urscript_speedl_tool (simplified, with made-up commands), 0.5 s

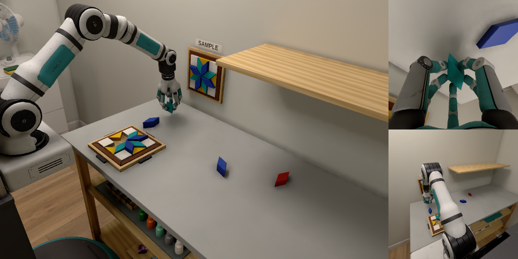R -89 647 1267, 6 99 11, -62 -4 78, 43, tips 0 -29 146, 28 -9 146, 18 24 146, -18 24 146, -19 -6 147. Base. Camera 722, 2 52 85, 100 -4 0

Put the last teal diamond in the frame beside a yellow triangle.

speedl(in_tool([0.235, -0.039, -0.038, -0.07, 0.05, -0.65]), a=5)
rq_move(210)
set_thumb([0.000, 0.000, 0.000])
set_index([0.000, 0.000, 0.000])
set_middle([0.000, 0.000, 0.000])
set_ring([0.002, -0.001, -0.001])
set_little([0.000, 0.000, 0.000])
set_base([0.000, 0.000, 0.000])
